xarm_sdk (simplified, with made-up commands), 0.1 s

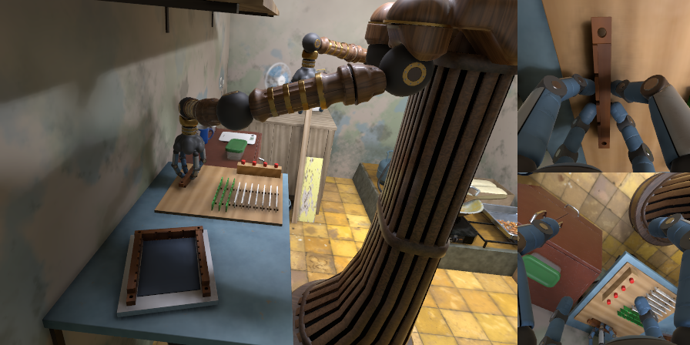R 372 -413 297, 0 0 -100, 0 100 0, 157, tips 0 -89 179, 89 0 179, 0 88 179, -88 0 179. L 777 -17 41, 0 0 -100, -65 -76 0, 32, tips 0 25 179, 27 -1 179, 0 -27 179, -25 1 180. Base. Camera 262 1150 665, 17 -89 -43, -97 -22 8
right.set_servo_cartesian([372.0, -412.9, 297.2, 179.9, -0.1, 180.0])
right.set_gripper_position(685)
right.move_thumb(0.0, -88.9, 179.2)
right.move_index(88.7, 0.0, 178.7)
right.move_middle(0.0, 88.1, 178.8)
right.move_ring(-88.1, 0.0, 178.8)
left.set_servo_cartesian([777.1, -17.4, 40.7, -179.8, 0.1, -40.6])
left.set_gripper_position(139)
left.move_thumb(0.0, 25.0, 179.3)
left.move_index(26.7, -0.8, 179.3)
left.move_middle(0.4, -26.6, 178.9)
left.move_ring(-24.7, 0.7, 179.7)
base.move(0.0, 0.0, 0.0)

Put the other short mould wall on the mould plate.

right.set_servo_cartesian([372.1, -413.0, 297.2, 179.9, -0.1, 180.0])
right.move_thumb(0.0, -89.3, 179.6)
right.move_index(89.1, 0.0, 178.7)
right.move_middle(0.0, 88.4, 178.7)
right.move_ring(-88.4, 0.0, 178.7)
left.set_servo_cartesian([777.0, -17.7, 40.4, -179.8, 0.1, -40.6])
left.set_gripper_position(59)
left.move_thumb(0.0, 19.0, 175.3)
left.move_index(18.7, 0.2, 174.3)
left.move_middle(-0.5, -16.6, 173.9)
left.move_ring(-16.7, -0.3, 174.7)
base.move(0.0, -0.1, 0.0)
